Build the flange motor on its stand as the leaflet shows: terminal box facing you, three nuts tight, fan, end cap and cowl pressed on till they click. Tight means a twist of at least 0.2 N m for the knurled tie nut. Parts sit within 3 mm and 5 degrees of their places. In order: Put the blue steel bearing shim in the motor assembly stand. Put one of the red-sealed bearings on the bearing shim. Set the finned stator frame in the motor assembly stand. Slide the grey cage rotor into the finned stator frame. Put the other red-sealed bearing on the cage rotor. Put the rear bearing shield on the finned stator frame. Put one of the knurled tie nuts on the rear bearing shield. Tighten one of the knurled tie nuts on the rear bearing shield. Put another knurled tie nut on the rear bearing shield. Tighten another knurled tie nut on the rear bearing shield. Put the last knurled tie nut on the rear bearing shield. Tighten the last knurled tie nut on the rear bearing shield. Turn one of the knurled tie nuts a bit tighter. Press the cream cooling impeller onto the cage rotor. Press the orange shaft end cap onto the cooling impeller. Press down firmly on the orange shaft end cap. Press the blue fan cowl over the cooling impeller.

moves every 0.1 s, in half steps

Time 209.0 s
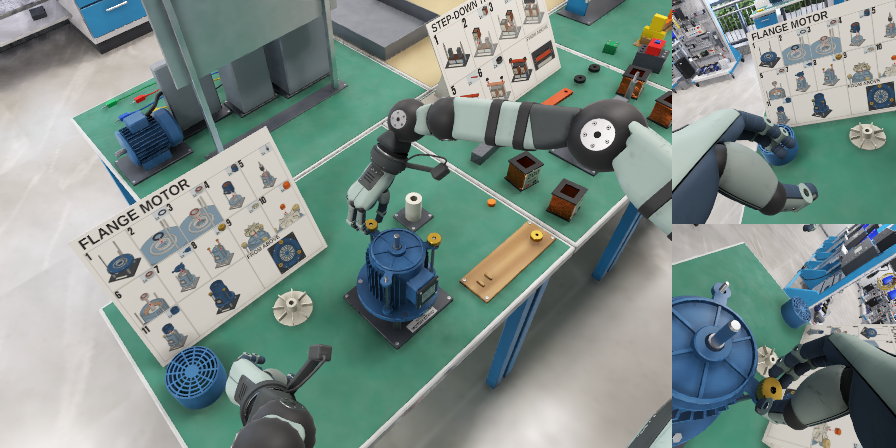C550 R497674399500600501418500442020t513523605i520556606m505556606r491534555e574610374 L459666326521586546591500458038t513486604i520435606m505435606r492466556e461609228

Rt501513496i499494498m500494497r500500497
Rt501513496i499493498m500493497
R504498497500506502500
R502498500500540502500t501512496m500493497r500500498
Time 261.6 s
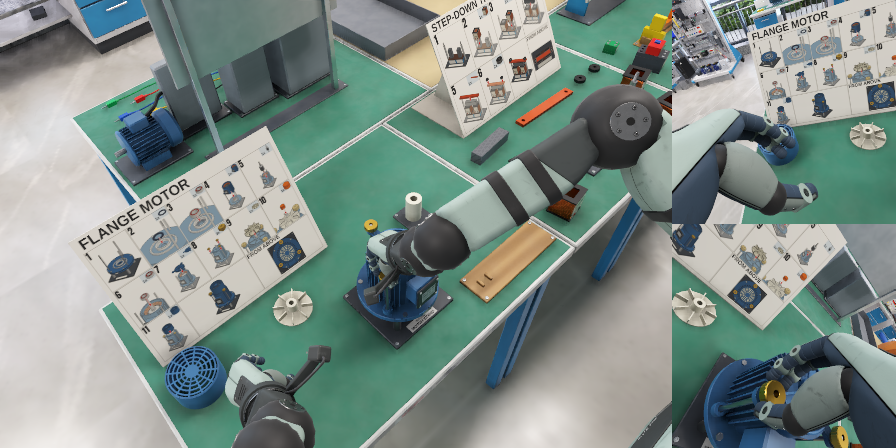C550 R501675371500600500455500589021t513519605i521551605m504553604r491537546e567593360 L459666325521586546591500458038t513486604i520435606m505435606r492466556e461609228

R505500503500420500500i500502500m500502500
R507500503500394500500t501502499i500503500m500502500
R507500503500390500500t499501499i500503500m500503500
R502498502500388500500e574528552
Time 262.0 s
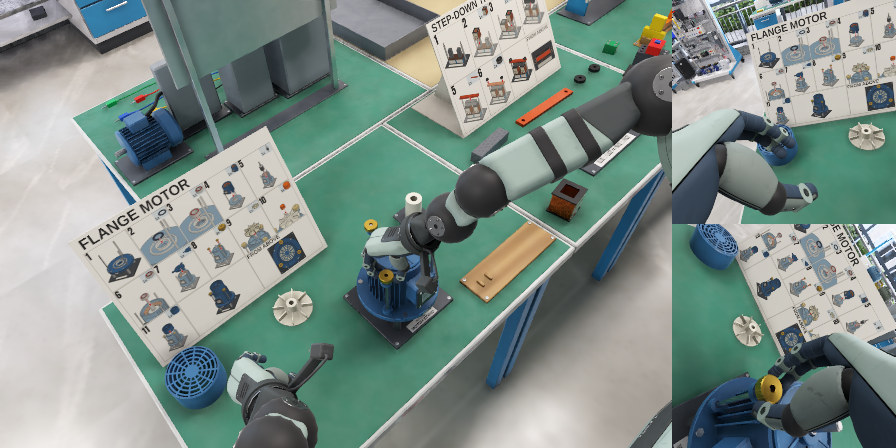C550 R502675372501600500407501536024t514519604i521555605m504556604r491537546e583594372 L460666326521586546591500458038t513486604i520435606m505435606r492466556e461609228

R500498498500386500500t499500500
R500498498500386500500
R502500498500386500500t500501500
R504500499498388502500
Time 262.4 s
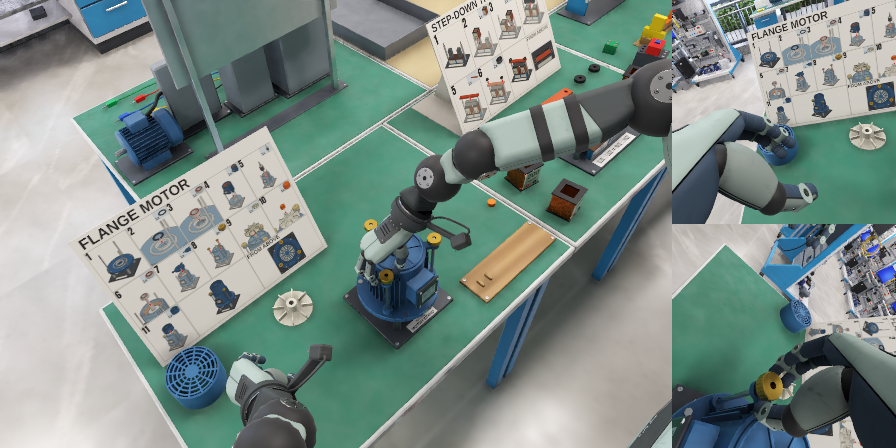C550 R501675371501600501406501465025t514519604i521556605m504557604r491537546e588599377 L460666326521586546591500458038t513486604i520435606m505435606r492466556e461609228

R504498499498388500500
R504498499500388500500
R504500497500388500500
R506500497500390500500i500496499
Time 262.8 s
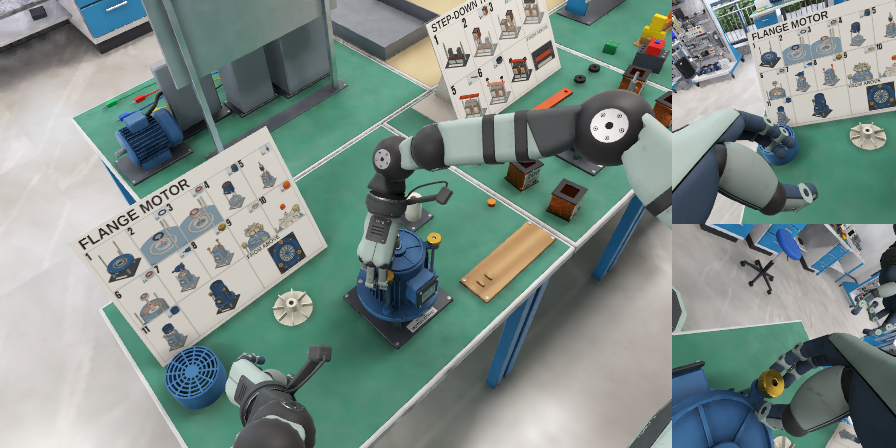C550 R501675371500600500470500405026t514520604i521559606m505557604r491537546e572603370 L459666325521586546591500458038t513486604i520435606m505435606r492466556e461609228

R506498499500394498500t499500501i499497500m501500501r500497509
R506498499500424498500t499503501i499498500m501497501
Rt499504501m501499501
R507500503500530500500t499505500m500501500
